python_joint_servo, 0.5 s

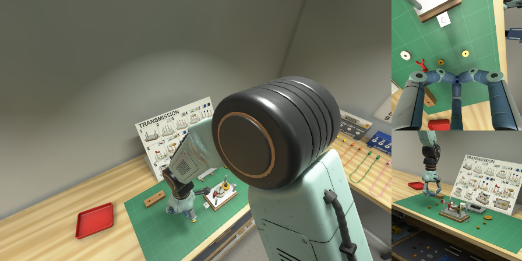R joints -31 26 120 -10 27 -119, 342 216 61, 0 -1 -100, -93 38 0, 8, tips 0 -12 132, 11 6 132, -11 6 131. Torso joints 269. Base. Camera 57 201 724, 75 -8 -66, -11 -99 0
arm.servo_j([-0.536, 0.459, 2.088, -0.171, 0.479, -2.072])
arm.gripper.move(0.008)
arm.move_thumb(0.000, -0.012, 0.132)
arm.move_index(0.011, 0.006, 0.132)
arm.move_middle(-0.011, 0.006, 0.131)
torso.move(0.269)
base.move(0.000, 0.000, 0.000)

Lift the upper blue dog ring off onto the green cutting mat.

arm.servo_j([-0.575, 0.594, 2.069, -0.218, 0.365, -1.982])
arm.gripper.move(0.000)
arm.move_thumb(0.000, -0.005, 0.127)
arm.move_index(0.001, 0.000, 0.124)
arm.move_middle(-0.002, 0.001, 0.125)
